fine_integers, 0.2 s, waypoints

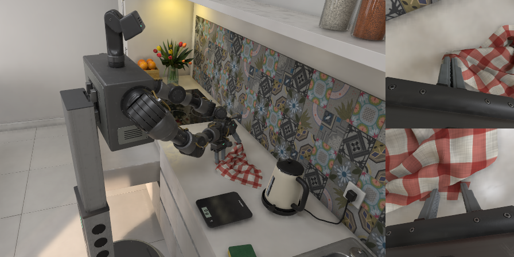R 593 -21 371, 4 -13 -99, -96 -27 0, 42. L 758 31 422, 42 -48 -77, -76 -65 0, 2. Base. Camera -237 -1069 1323, 45 74 -50, 87 -49 6
59322,-2063,37069,24357,-18414,1710,4208,75795,3069,42197,24667,-11351,8926,183,0,0,0

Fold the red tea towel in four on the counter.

59327,-2082,36858,24377,-18410,1712,3501,75799,3058,42184,24793,-11203,8937,0,0,0,6
